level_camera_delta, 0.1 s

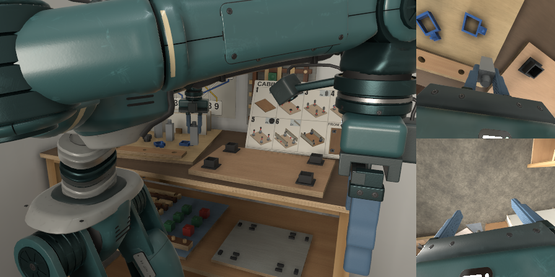R 150 189 323, 0 100 0, 36 0 93, 110. L -55 364 1339, 0 100 0, 99 0 -13, 29. Base. Camera 462, 0 29 96, 100 0 0

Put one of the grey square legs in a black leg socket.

R500500500 L552478480500505500491 B500500500
